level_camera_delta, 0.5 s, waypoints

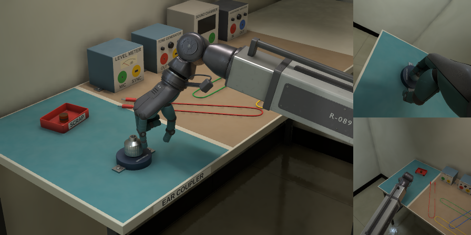R -54 642 1105, 0 100 0, -90 0 -44, 22, tips 14 16 121, 17 72 123, 7 34 77, -8 29 70, -18 31 62. Base. Camera 695, 0 47 88, 100 0 0

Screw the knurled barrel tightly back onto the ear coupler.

R484500491500501500510t500499500i497518498m500500500r501500498l500500501 B500500500
